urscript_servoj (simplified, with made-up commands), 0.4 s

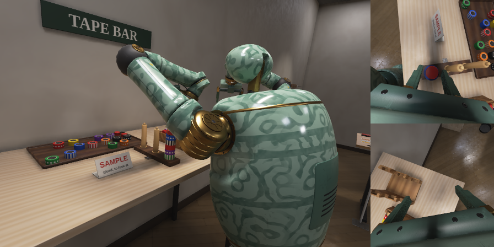R joints 150 54 -99 116 -142 146 43, 487 -315 237, 31 -36 -88, -72 -69 2, 110. L joints 144 21 -99 122 -111 135 124, 392 141 149, 9 49 -87, 98 -18 0, 46. Torso joints 169. Base. Camera -220 602 345, 74 -64 -22, -64 -77 8
right: servoj([2.6234, 0.9508, -1.7198, 2.0324, -2.4823, 2.5489, 0.7489])
right: rq_move(0)
left: servoj([2.5133, 0.3597, -1.7346, 2.1318, -1.9435, 2.3546, 2.1616])
left: rq_move(149)
set_torso([0.169])
set_base([0.000, 0.000, 0.0000])

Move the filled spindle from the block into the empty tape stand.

right: servoj([2.4320, 0.8655, -1.4980, 2.0387, -2.0949, 2.3097, 0.5850])
right: rq_move(137)
left: servoj([2.6976, 0.5879, -1.8270, 2.2113, -1.9478, 2.4113, 1.9244])
set_torso([0.170])
set_base([0.000, 0.000, -0.0001])
